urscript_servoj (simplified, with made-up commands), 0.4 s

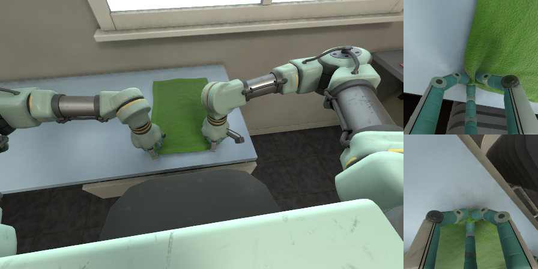R joints 86 29 -104 119 106 -93 15, 398 -100 832, 0 0 -100, -24 97 0, 6, tips 0 -13 142, 7 4 140, -11 5 140. L joints 84 34 -102 121 -131 95 13, 399 124 834, 0 0 -100, 69 -72 1, 12, tips 0 19 144, 10 -6 143, -10 -6 143. Torso joints 342. Base. Head -8 56. Camera 95 -10 1364, 55 -8 -83, -14 -99 0
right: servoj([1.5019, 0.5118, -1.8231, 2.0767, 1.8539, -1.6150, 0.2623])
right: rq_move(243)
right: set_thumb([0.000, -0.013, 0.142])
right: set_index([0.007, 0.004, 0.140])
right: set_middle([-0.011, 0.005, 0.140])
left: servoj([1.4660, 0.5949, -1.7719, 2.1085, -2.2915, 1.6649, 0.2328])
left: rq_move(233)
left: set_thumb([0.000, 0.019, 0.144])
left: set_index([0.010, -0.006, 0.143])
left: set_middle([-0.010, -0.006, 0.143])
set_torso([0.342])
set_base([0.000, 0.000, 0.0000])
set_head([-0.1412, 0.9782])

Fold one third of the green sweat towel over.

right: servoj([1.4834, 0.5099, -1.8098, 2.0675, 1.8517, -1.6293, 0.2659])
right: rq_move(255)
right: set_thumb([0.000, 0.000, 0.137])
right: set_index([-0.008, -0.004, 0.131])
right: set_middle([0.006, -0.004, 0.132])
left: servoj([1.4580, 0.5897, -1.7766, 2.0950, -2.2888, 1.6636, 0.2298])
left: rq_move(255)
left: set_thumb([0.000, 0.003, 0.136])
left: set_index([-0.008, 0.005, 0.130])
left: set_middle([0.007, 0.004, 0.131])
set_torso([0.344])
set_head([-0.1434, 0.9782])
